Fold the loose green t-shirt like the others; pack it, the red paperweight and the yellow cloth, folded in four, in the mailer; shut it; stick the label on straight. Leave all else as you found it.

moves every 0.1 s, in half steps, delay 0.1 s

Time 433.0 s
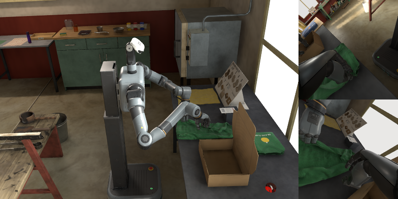C529 R574769639504600504574495567027t517525624i525568625m506569624r486568621e480751581 L549789692504597523516476596000t516464625i524449625m506450626r487453621e516748782

L495496472519496496500
L494500473519496497500
L496504474519496497500
L496508474517496497500
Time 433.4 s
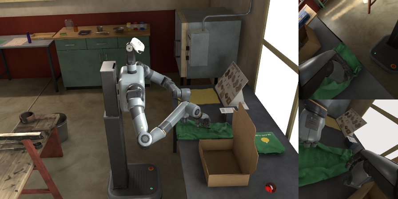C529 R574769639504600504574495567027t517525624i525568625m506569624r486568621e480751581 L549789688505593536513464592000t516464625i524449625m506450626r487453621e521747775

L497510472516496498500
L496512474516496498500
L497514477514496498500
L496514481512498497500
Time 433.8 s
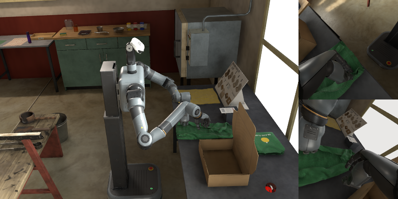C529 R574769639504600504574495567027t517525624i525568625m506569624r486568621e480751581 L548791682505588548510452587000t516464625i524449625m506450626r487453621e526746765

L496512485510498498500
L498510490
L500506496502500501500
hold
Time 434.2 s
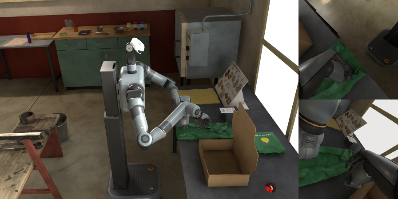C529 R574769639504600504574495567027t517525624i525568625m506569624r486568621e480751581 L547793679505584554508446584000t516464625i524449625m506450626r487453621e527746759

hold
hold
L497500497
L496500494
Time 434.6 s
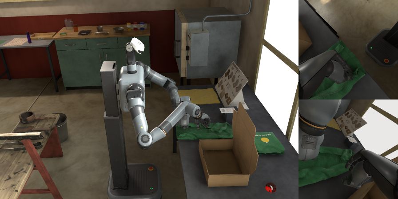C529 R574769639504600504574495567027t517525624i525568625m506569624r486568621e480751581 L547794679505584554508446584000t516464625i524449625m506450626r487453621e527746759

L498500490
L496500489
L496502489
L497500492
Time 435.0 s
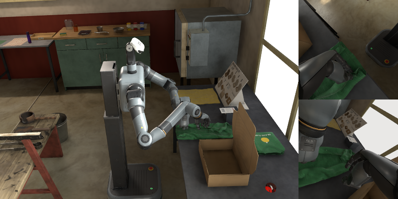C529 R574769639504600504574495567027t517525624i525568625m506569624r486568621e480751581 L546794677505584554508446584000t516464625i524449625m506450626r487453621e528746757

hold
L500500500
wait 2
Lt506462482
Lt504473488i499511495m500505496r500495501
Lt502494496i501494500m500492498r499490500
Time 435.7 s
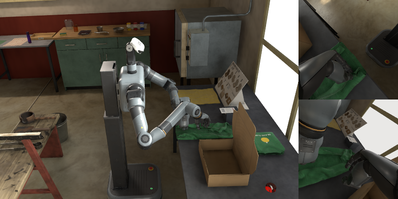C529 R574769639504600504574495567027t517525624i525568625m506569624r486568621e480751581 L546794676505584554508446584000t516464625i524449625m506450626r487453621e528746756

Lt501510499i501485500m500484499r498481500
Lt501514500i502484500m500487499r499484501
Lt501515501i501486499m500488500r499489500
Lt500506500i501494499m500495500
